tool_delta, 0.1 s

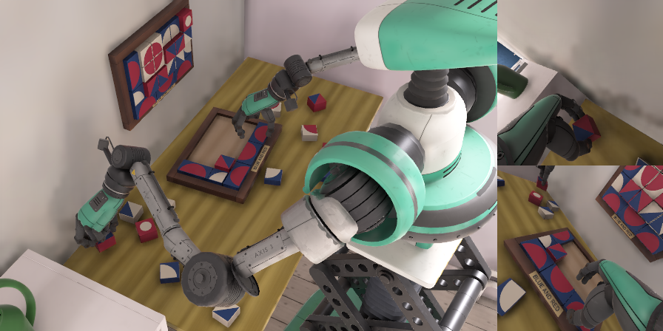R 28 975 1074, 1 100 1, -100 1 2, 56, tips 15 11 125, 24 82 126, 7 82 125, -10 40 63, -22 40 57. L -327 983 734, 0 100 0, 79 -1 62, 39, tips 15 -19 124, 24 -72 126, 7 -73 125, -10 -40 62, -21 -40 56. Base. Camera 1045, 1 72 70, 100 -1 0

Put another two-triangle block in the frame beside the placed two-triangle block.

R466489500499501466501t500500500i500501500m500500500r500500501l500500501 L508555480501499516485t501486498i499507499m500507498r500500497l500500499 B500500500
